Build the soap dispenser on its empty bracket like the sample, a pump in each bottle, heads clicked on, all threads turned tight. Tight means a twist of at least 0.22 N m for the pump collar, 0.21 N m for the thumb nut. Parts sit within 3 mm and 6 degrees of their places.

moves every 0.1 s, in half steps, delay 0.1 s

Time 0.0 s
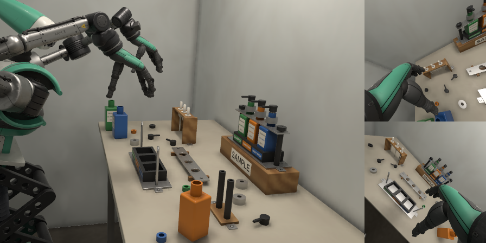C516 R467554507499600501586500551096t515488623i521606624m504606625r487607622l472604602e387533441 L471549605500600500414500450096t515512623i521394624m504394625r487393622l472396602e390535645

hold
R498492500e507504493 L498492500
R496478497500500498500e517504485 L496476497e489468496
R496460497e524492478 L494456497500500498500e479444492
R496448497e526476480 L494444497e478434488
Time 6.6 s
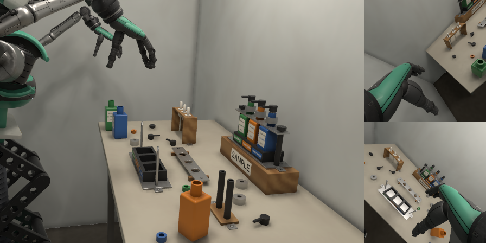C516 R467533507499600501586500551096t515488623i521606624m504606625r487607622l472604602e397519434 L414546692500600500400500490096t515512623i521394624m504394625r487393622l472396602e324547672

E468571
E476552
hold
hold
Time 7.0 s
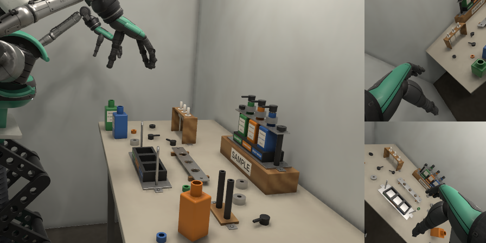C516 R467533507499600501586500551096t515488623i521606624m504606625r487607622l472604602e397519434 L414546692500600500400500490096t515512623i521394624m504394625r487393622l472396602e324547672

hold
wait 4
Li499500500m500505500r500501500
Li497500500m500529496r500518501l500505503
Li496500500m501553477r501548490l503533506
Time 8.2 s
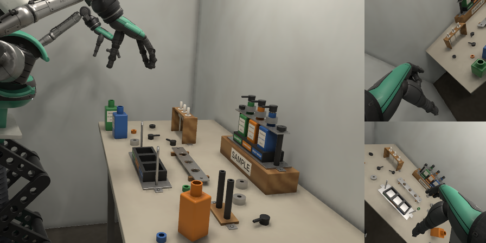C516 R467533507499600501586500551096t515488623i521606624m504606625r487607622l472604602e397519434 L414546692500600500400500490072t515512623i516395624m506454587r489458587l478455592e324547672

Lm500500497r501501496l501499491
Lr500500498l501500498
Lr500500498l501500498
Ri499500500m500495500r500499500 Lr500500498
Ri497500500m500471496r500482501l500495503 Lr500500498
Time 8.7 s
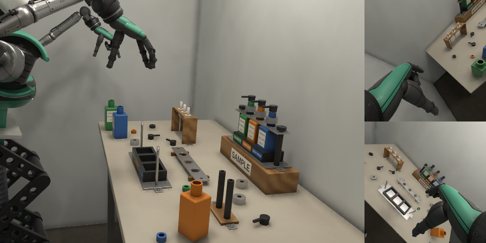C516 R467533507499600501586500551096t515488623i521606624m504606625r487607622l472604602e397519434 L414546692500600500400500490072t515512623i515395624m506456575r490460569l479461561e324547672

Ri495500500m501446477r501452490l503467506 Ll500500499
Ri495500500m502447460r502437461l507440489
Rm502468455r502456449l507442460 Lr500499499
Rr501482459l502470454
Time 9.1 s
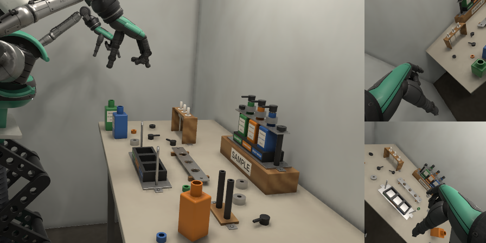C516 R467533507499600501586500551072t515488623i515605624m506545587r489542587l478544592e397519434 L414546692500600500400500490072t515512623i515395624m506456575r490460567l479461560e324547672

Rr501498483l500495470
Rm500500496l501502489
Rm500500499r500500496l501500496
Rr500500496
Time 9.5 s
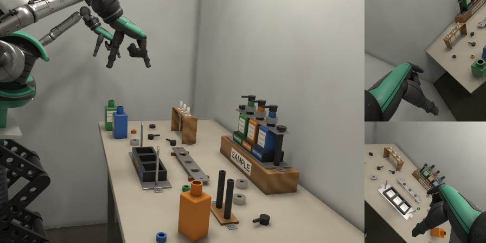C516 R467533507499600501586500551072t515488623i515605624m506544574r490540570l478539561e397519434 L414546692500600500400500490072t515512623i515395624m506456575r490460566l479461560e324547672

Rr500500498
Rr500500499
R502500500t500503501i500492502
R510506494500498500500t500508502i500486502
R522516487500496500500t500511501i500484501
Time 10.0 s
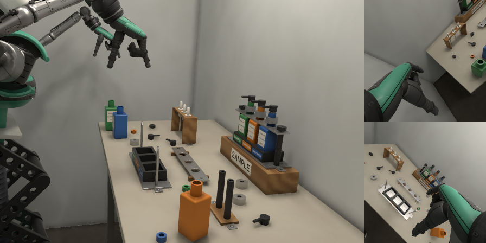C516 R467533507499600501586500552068t515489623i515601625m506544575r490540567l479539560e397519434 L414546692500600500400500490072t515512623i515395624m506456575r490460566l479461560e324547672

R545532476502494502500t500511501i500488500
R565548466504492502500t500510500i500490500
R583560459504490502500t500510500i500488500
R592566453502490502500t500510500i500488500
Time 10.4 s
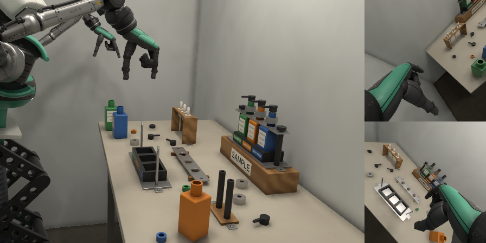C516 R478541502498600503583500556046t515503625i515584626m506544575r490540567l479539560e399520434 L414546692500600500400500490072t515512623i515395624m506456575r490460566l479461560e324547672

R596570451502490502500t500510500i500489500
R596572451502490500500t500509500i500495500
R594572451502490500500t500509500i500497500
R594572451502490502500t500509500
